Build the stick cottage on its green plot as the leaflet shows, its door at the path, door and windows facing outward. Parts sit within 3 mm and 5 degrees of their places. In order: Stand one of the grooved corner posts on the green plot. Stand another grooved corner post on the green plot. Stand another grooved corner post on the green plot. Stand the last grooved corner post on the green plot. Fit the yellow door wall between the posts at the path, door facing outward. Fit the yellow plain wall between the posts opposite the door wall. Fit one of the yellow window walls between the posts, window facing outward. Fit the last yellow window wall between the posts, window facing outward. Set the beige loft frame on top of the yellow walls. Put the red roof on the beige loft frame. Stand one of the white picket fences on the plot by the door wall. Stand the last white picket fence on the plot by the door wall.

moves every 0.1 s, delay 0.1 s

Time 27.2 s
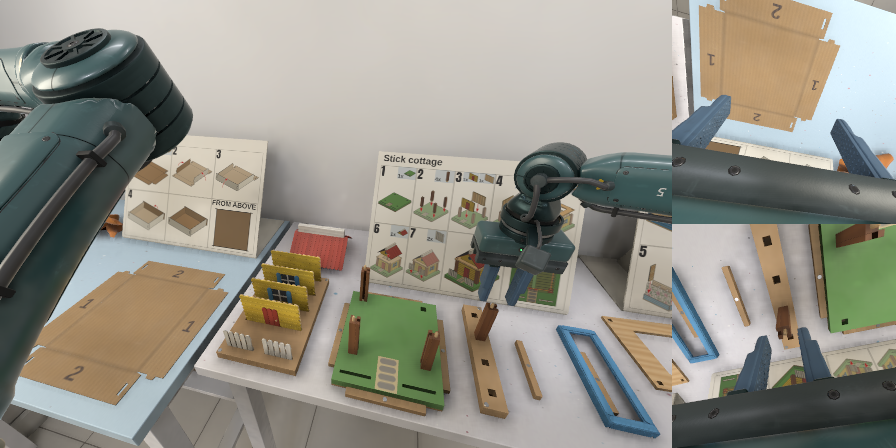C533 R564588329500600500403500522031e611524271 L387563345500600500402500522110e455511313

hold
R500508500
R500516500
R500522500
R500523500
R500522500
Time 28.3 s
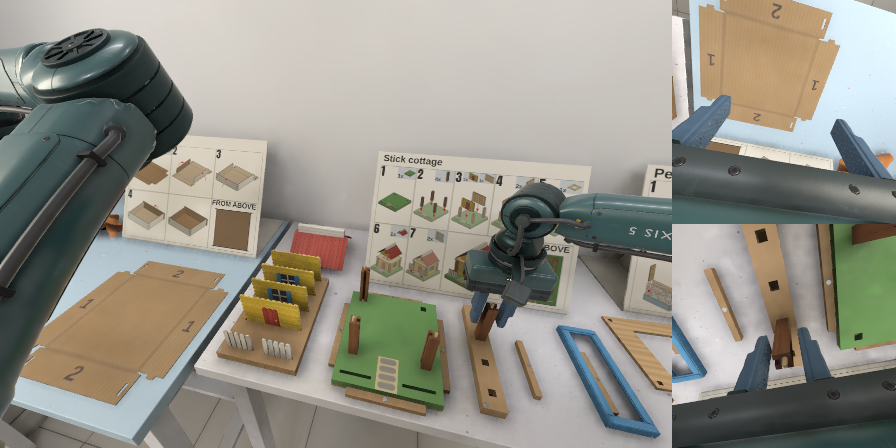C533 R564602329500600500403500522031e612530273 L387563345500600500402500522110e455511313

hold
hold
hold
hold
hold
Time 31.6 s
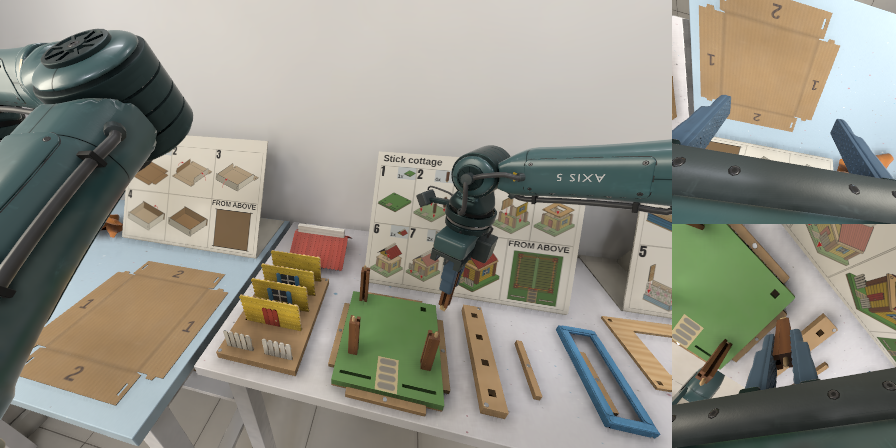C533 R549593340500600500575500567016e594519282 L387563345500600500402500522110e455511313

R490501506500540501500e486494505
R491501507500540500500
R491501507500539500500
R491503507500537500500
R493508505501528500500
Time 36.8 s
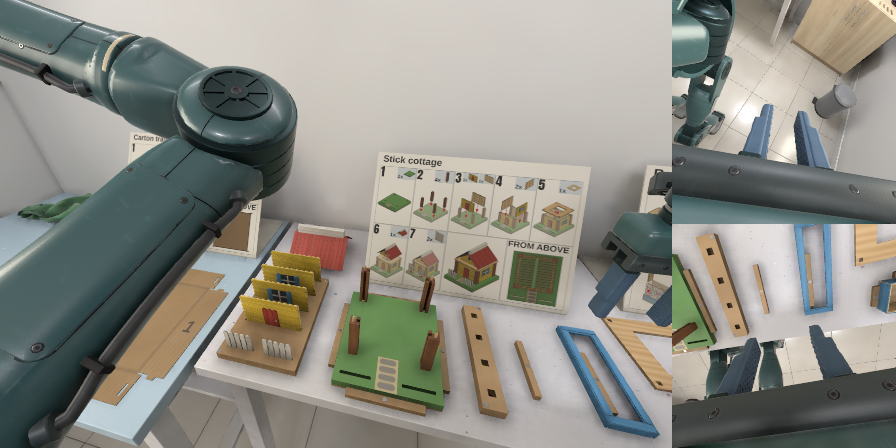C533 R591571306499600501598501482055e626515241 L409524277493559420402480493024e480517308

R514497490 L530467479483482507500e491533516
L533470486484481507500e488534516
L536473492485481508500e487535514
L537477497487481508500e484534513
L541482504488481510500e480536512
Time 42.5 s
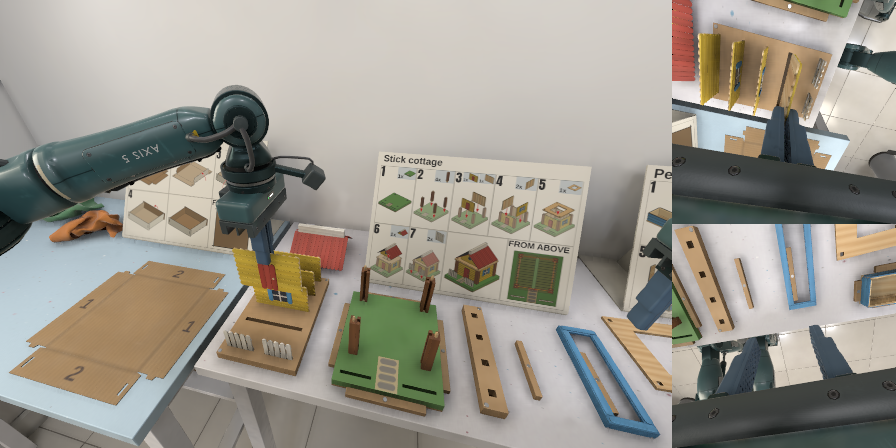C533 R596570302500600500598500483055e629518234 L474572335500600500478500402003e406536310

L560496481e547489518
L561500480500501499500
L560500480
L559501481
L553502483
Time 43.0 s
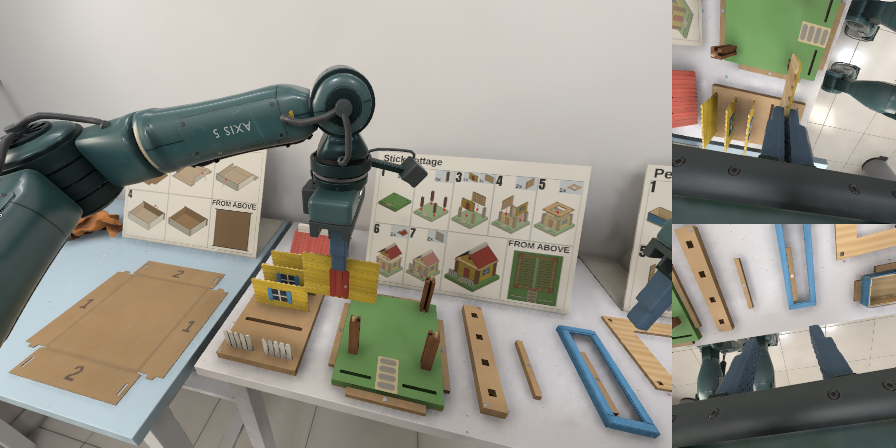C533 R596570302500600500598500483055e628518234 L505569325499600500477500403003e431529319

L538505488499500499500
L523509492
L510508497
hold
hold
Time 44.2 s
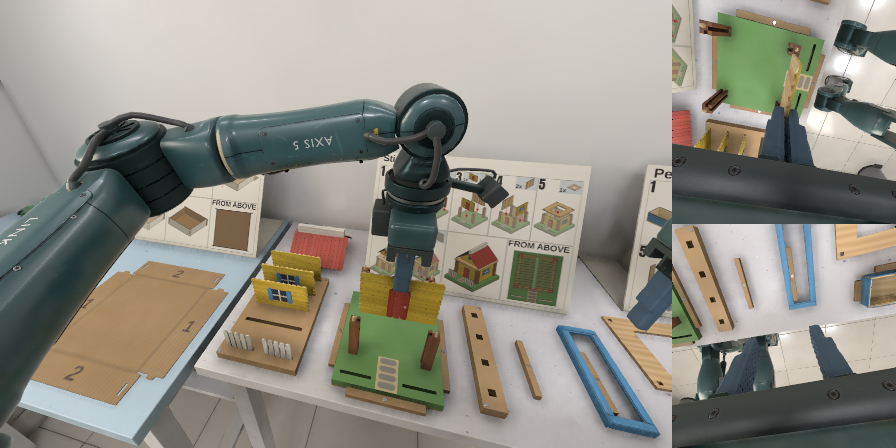C533 R596570302500600500598500483055e628518234 L522572319500600500477500403003e448529320

L500506500500500501500
L500506500
L500506499
L500505499
L500505500
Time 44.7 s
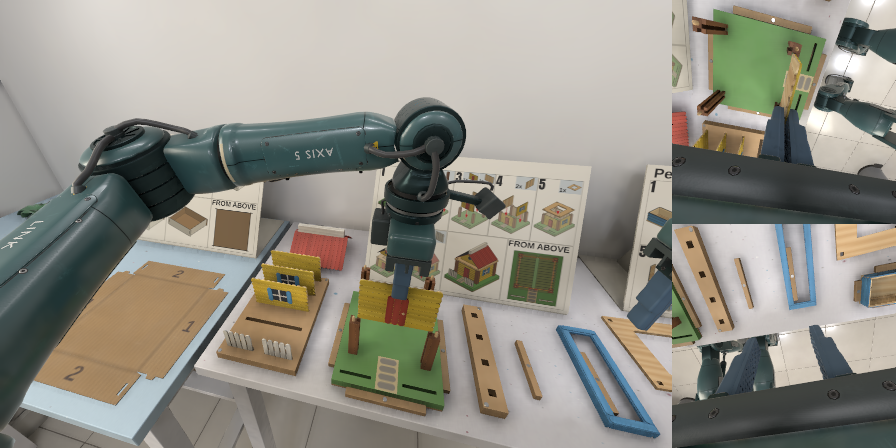C533 R596570302500600500598500483055e628518234 L522576319499600500477499403003e448531320

L500506500
L500506500
L499505500
L500503500
hold
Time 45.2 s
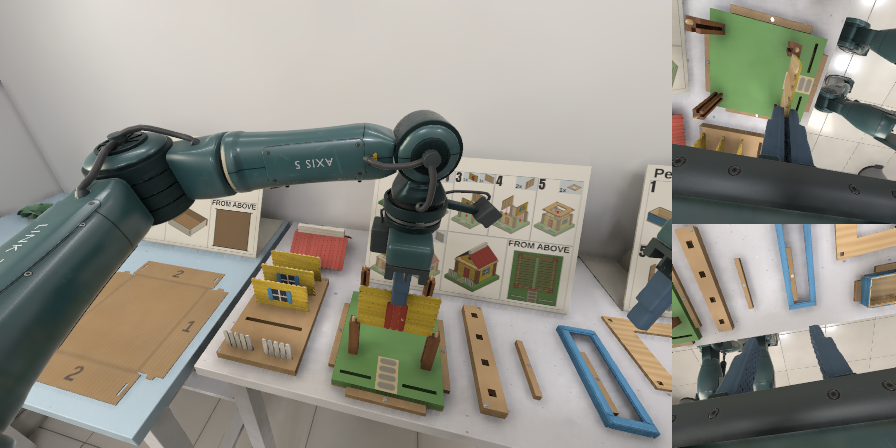C533 R596570302500600500598500483055e628518234 L522578319499600500477499403003e447532321

hold
L500500500
L500502500
L500510500
L500520500
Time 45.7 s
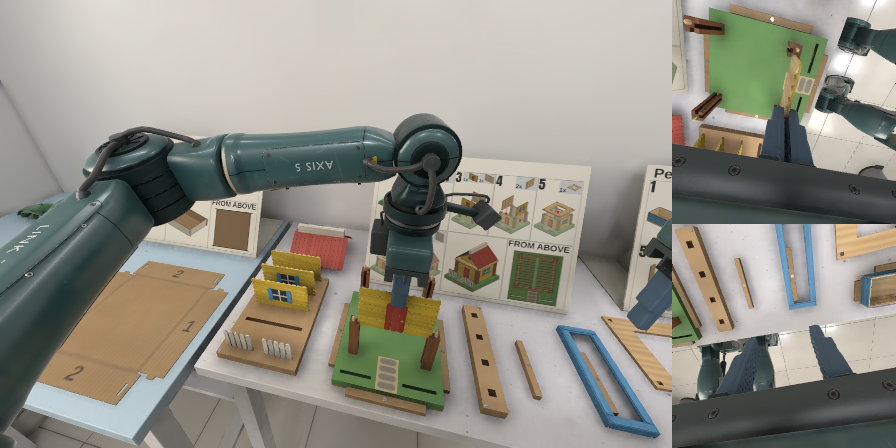C533 R596570302500600500598500483055e628518234 L522580319500600500477500403003e448533321

L500527500
L500528500
L500527500
L500523500
L500517500
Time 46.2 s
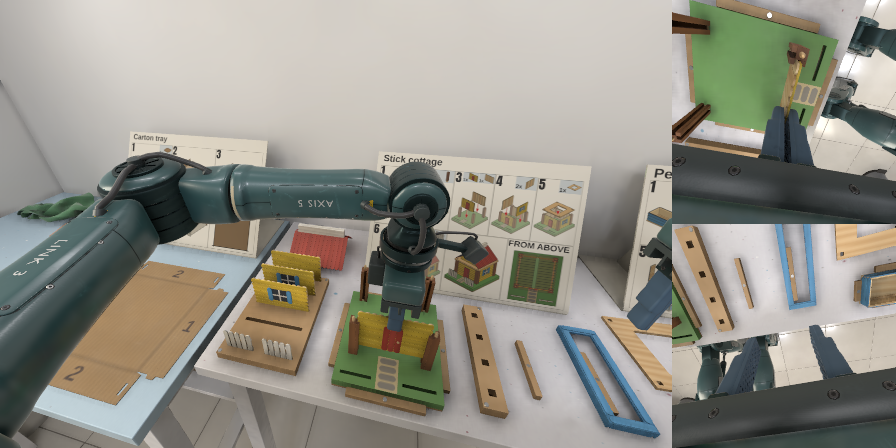C533 R596570302500600500598500483055e628518234 L522593319499600500477499403003e447539322

L500511500
hold
hold
hold
L500501500500500500521
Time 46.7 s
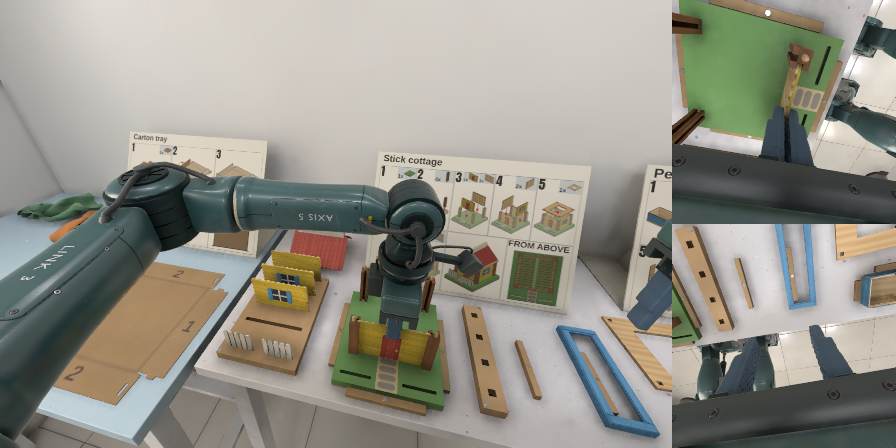C533 R596570302500600500598500483055e628518234 L522597319500600500477500403003e447542322

hold
hold
hold
hold
hold
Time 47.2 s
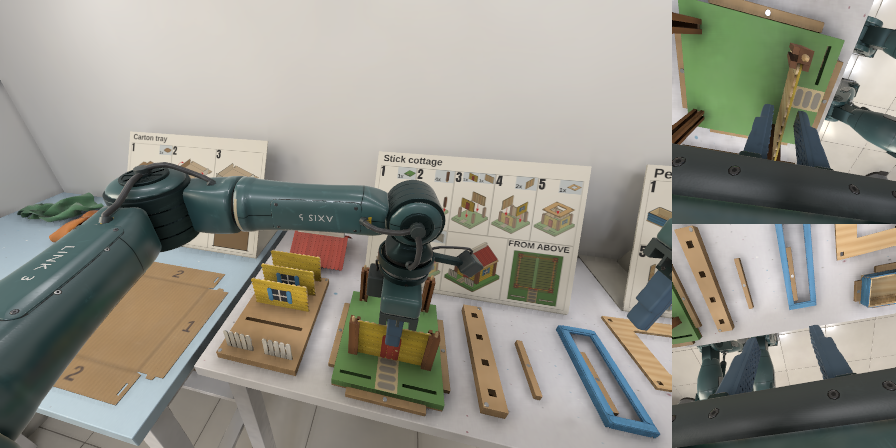C533 R596570302500600500598500483055e628518234 L522597319500600500477500403024e447542322

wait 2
L500487500
L498474502
L491469511
L481474521
L469487534
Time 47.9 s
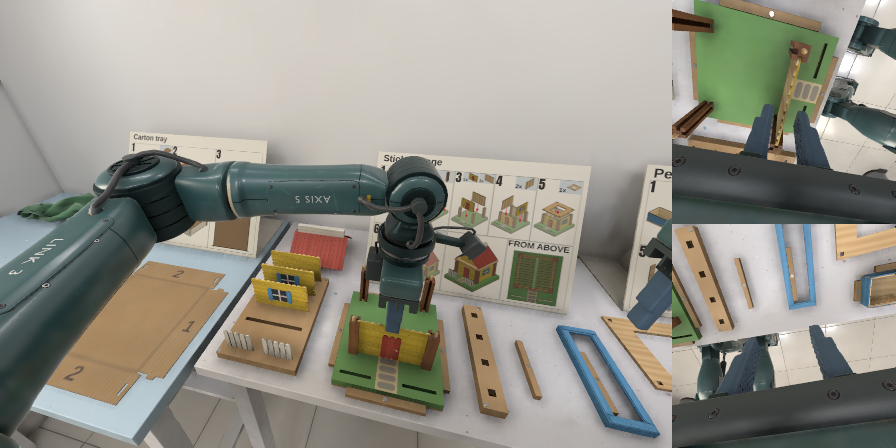C533 R596570302500600500598500483055e628518234 L521589321500600500477500403024e446538322

L461501543
L458508547
L457509548
L457509548e474504495
L457508548e479500495
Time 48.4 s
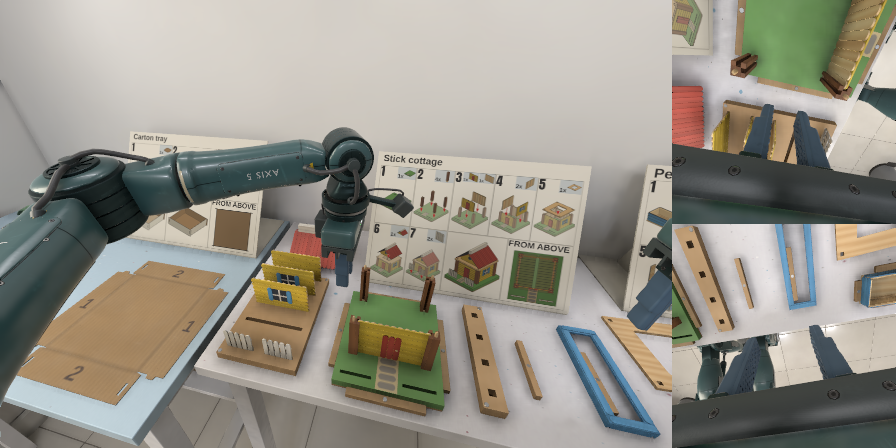C533 R596570302500600500598500483055e628518234 L501588342500600499477499403024e430539320

L459508547e485501496
L461507544e491504498
L468506536
L478504524
L489502512501500501500
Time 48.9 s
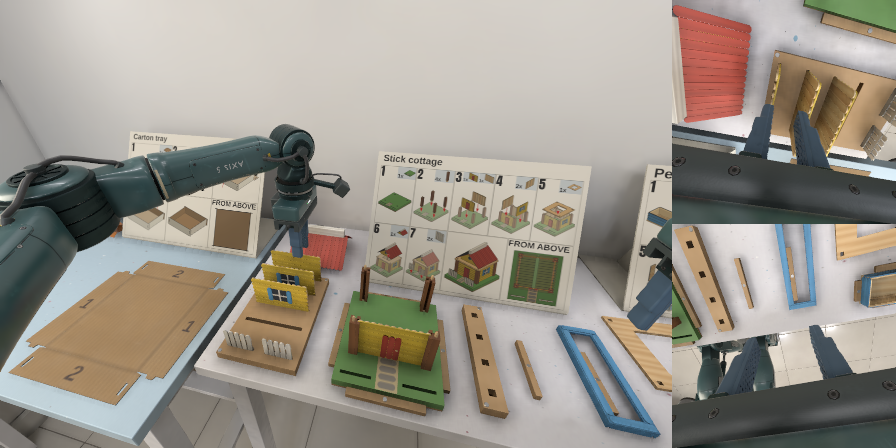C533 R596570302500600500598500483055e629518234 L481592366500600499477499403024e422541318

hold
hold
L501500500
L500502500
L500508500
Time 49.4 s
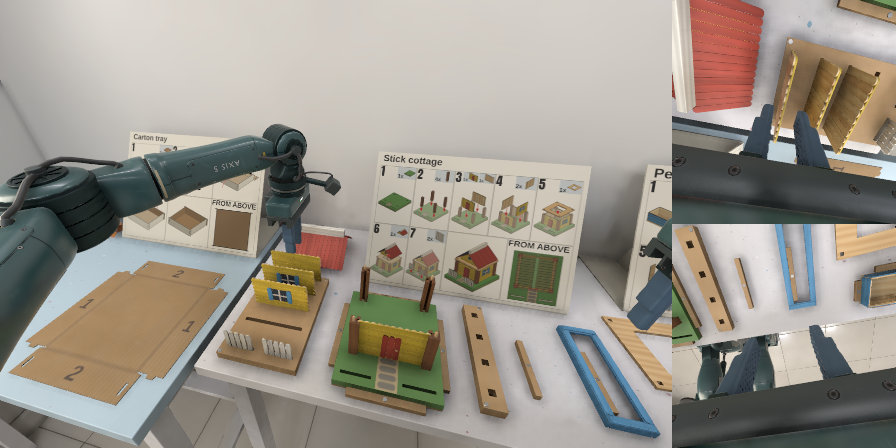C533 R596570302500600500598500483055e628518234 L478592369499600500477499403024e422541318

L500516500
L501519500
L501518500
L501510500
L500503501
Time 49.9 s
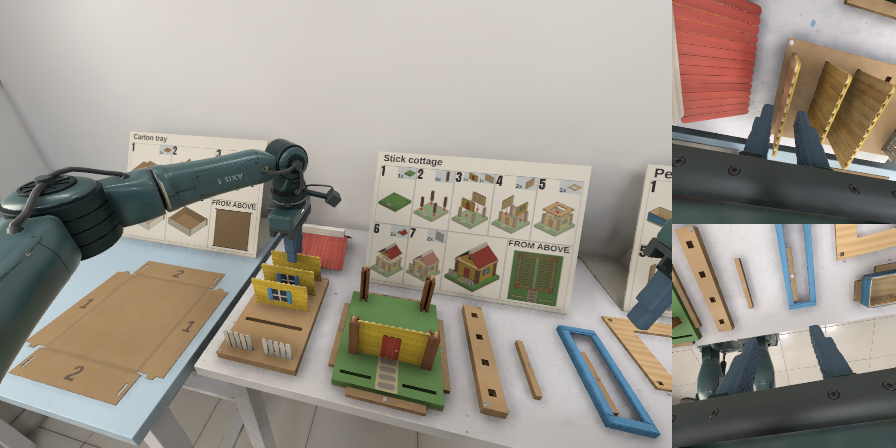C533 R596570302500600500598500483055e628518234 L478600369499600500477499403024e422544318

hold
L500500500500500500476
hold
hold
hold
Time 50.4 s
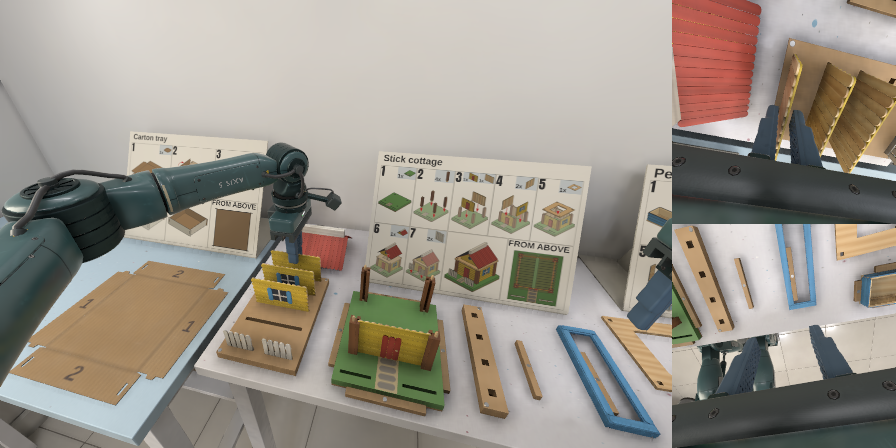C533 R596570302500600500598500483055e628518234 L478601369499600500477499403009e422545318

hold
hold
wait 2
L500492500
L500483500
L500473500
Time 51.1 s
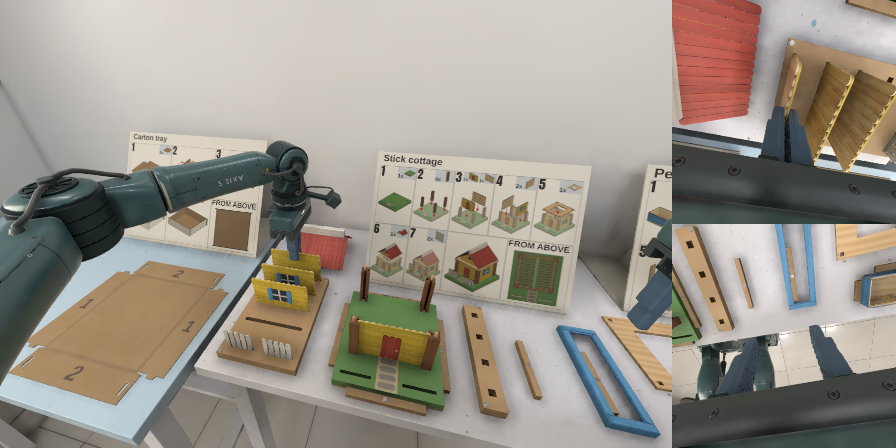C533 R596570302500600500598500483055e628518234 L478598369499600500477499403003e422544318

L500466500
L501454500
L502448499500497500500
L508452497500487500500
L514465494500475500500
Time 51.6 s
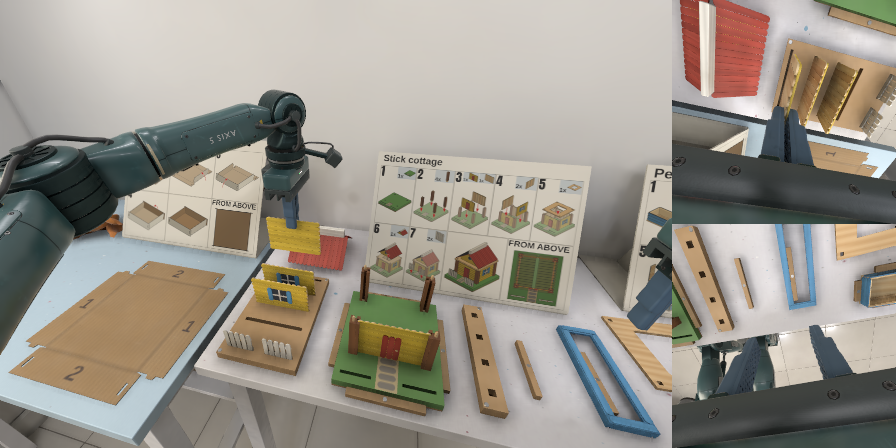C533 R596570302500600500598500483055e628518234 L479576369499600500481500402003e424535318

L519481493500467500500
L522494492500463499500
L522500491500461499500
L522500491500460499500
L523500491500461500500
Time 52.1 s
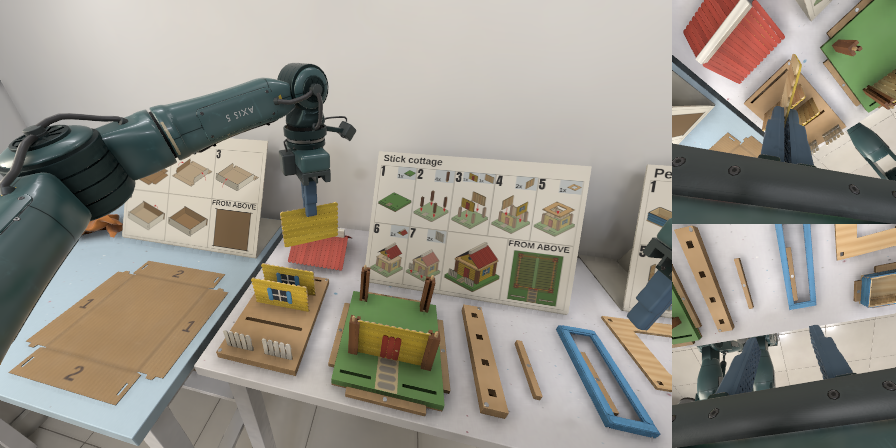C533 R596570302500600500598500483055e628518234 L489569364500600500543500410003e430530319

L523500491500461500500
L522500491500461500500
L522500491500460499500e514494501
L522501491500460499500
L522501491500461500500
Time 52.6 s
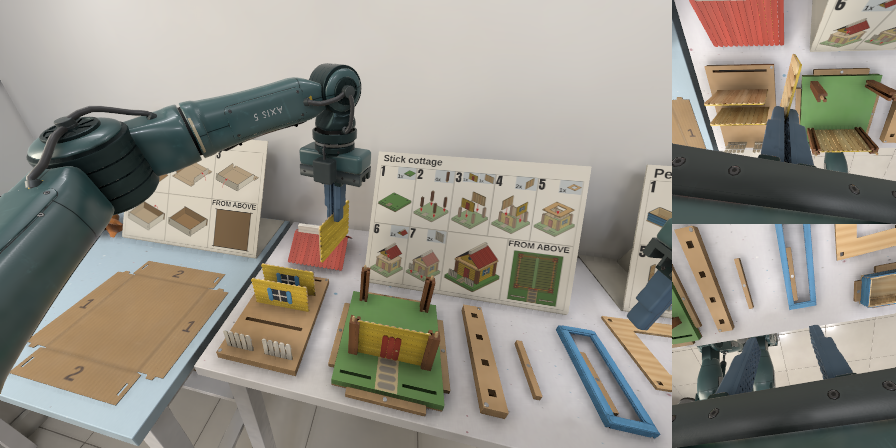C533 R596570302500600500598500483055e628518234 L501570360500600500592500460003e438529320

L522500491500461500500
L522499491500460500500
L522500491500460500500
L522500491499460500500
L522500491499461500500
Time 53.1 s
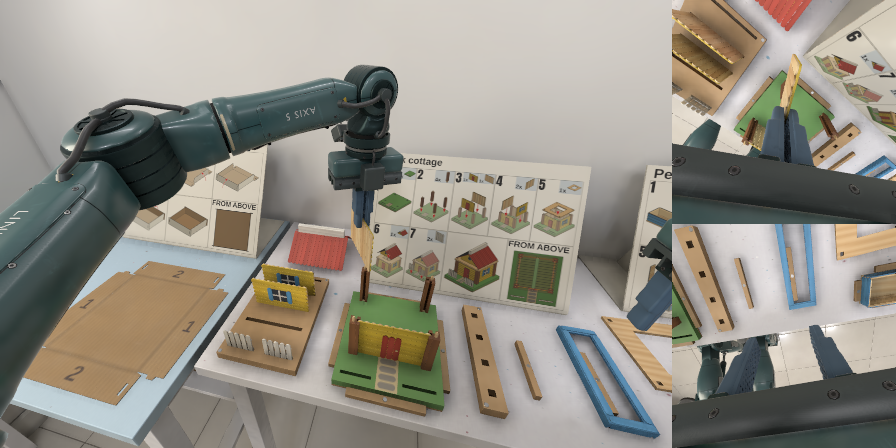C533 R596570302500600500598500483055e628518234 L513570355499600500595501531003e446527320

L522500492500461500500
L523500491500461500500
L522500491500461500500
L521502491500462500500
L519504492500465500500
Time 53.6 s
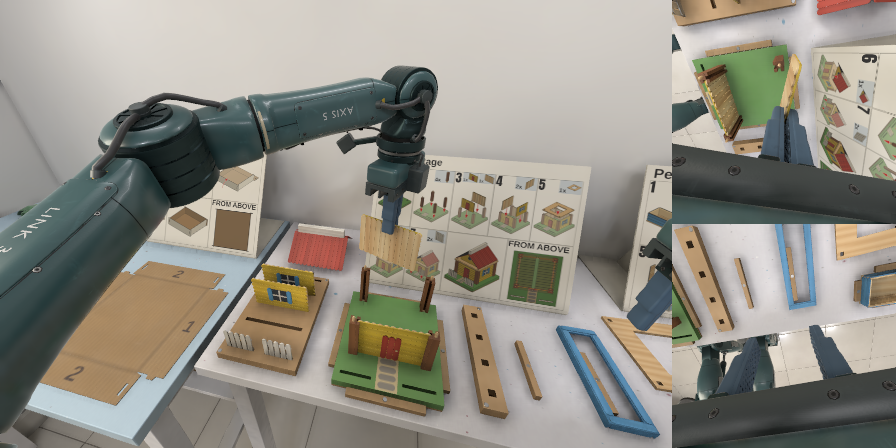C533 R596570302500600500598500483055e628518234 L525570350499600500551501586003e457525318

L513509495500476500500
L507513497500488500500
L502510499500496499500
hold
hold
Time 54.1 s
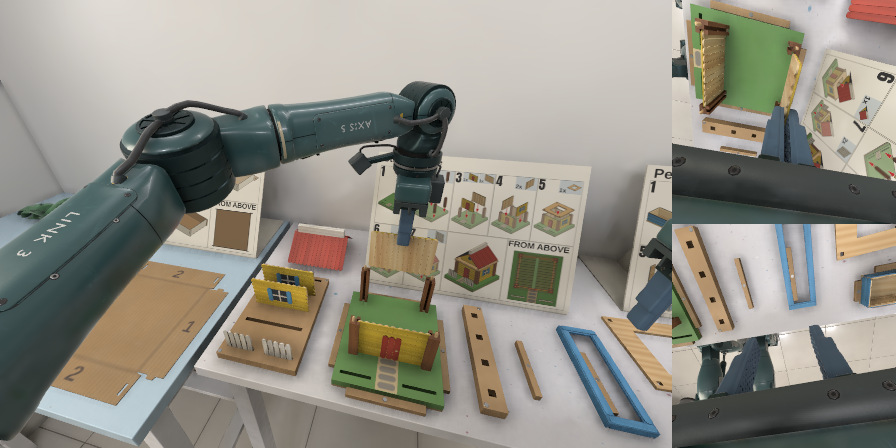C533 R596570302500600500598500483055e628518234 L529574348499600500523501597003e461526318

L500500500
L500501500
L500503500
L500504501
L500505501500499500500
L500505500
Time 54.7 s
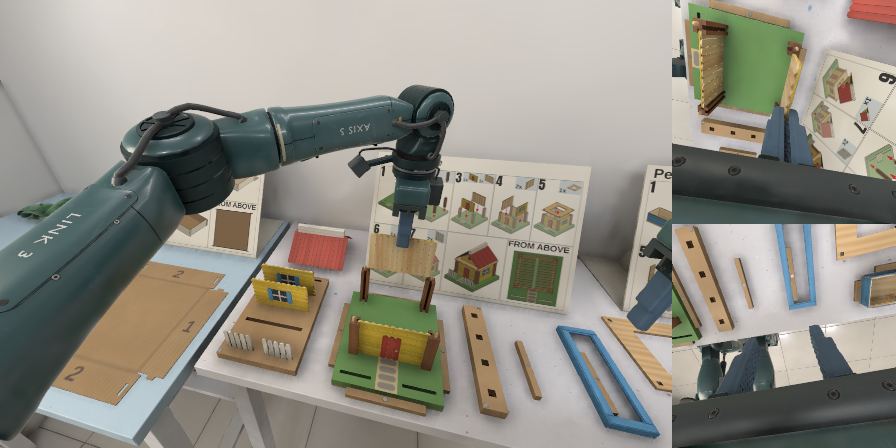C533 R596570302500600500598500483055e628518234 L529575348499600499523501597003e461527318

L500506500
L500506500
L500506500
L500505500
hold
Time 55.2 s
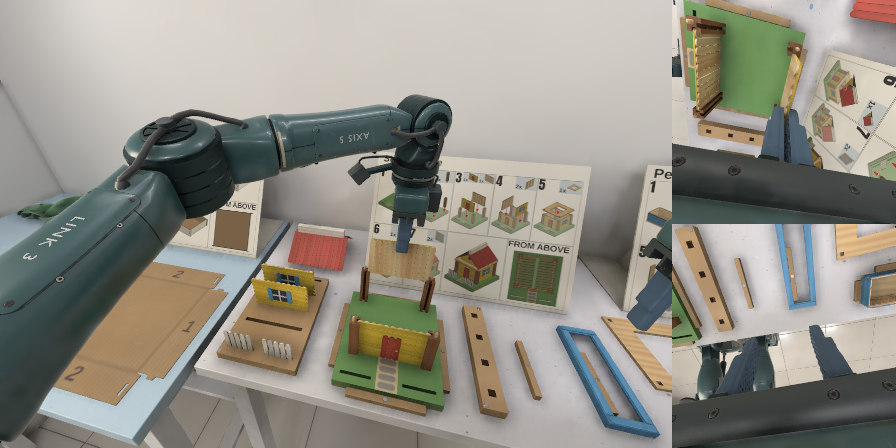C533 R596570302500600500598500483055e628518234 L529579348499600500522501597003e461528318

hold
hold
L500510500
L500521500
L499528500
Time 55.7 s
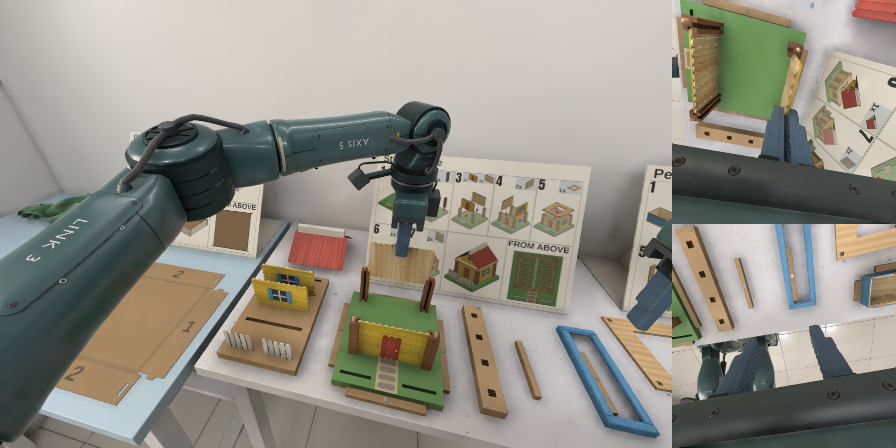C533 R596570302500600500598500483055e628518234 L529582348499600499523501597003e460529319

L499529500
L500527500
L501523500
L500516500
L500511500
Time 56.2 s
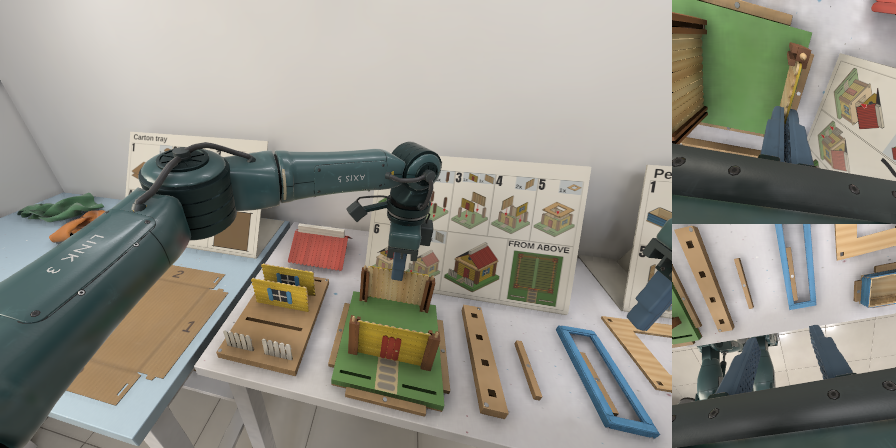C533 R596570302500600500598500483055e628518234 L529595348499600499522501597003e460536320

L500505500
hold
hold
L500501500500501500521
hold
hold
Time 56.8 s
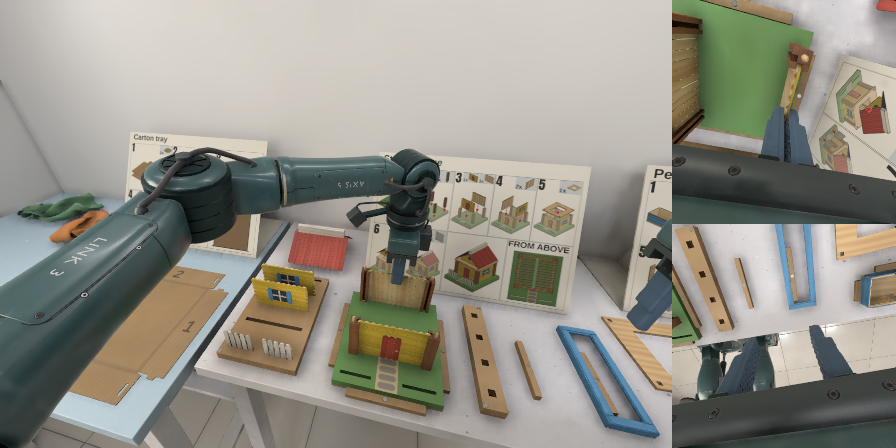C533 R596570302500600500598500483055e629518234 L529597348500600500523500597004e460538320

hold
hold
hold
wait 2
L500490500
L499479500
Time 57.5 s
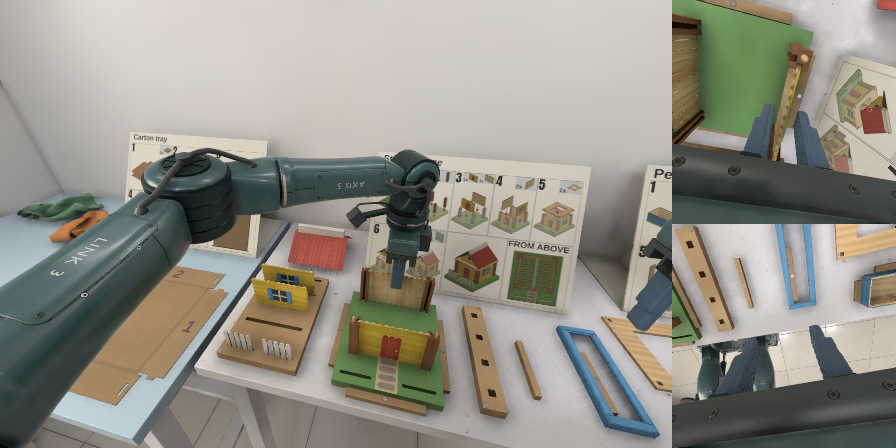C533 R596570302500600500598500483055e628518234 L529597348500600500523500597024e460538320

L493471501
L483471503
L467482506
L453498509
L446507510
